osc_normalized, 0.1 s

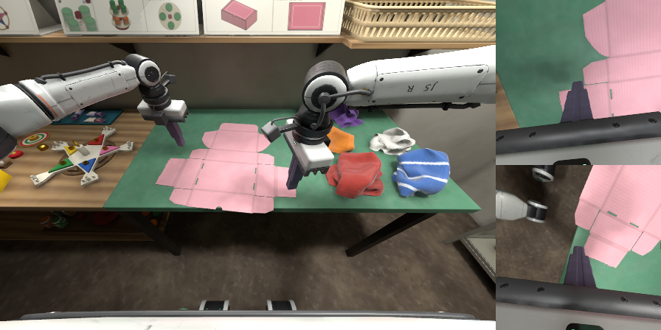R 406 -120 911, -1 -1 -100, 99 17 -1, 0. L 621 250 876, 13 -2 -99, -11 -99 0, 0. Base. Head 0 49. Camera 148 0 1282, 66 0 -75, 0 -100 0

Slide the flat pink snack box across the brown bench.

[0.005, 0.037, -0.098, 0.011, 0.004, -0.155, 1.00, 0.003, 0.001, -0.057, 0.000, 0.000, 0.000, 1.00, 0.000, 0.000, 0.000, 0.000, 0.000]
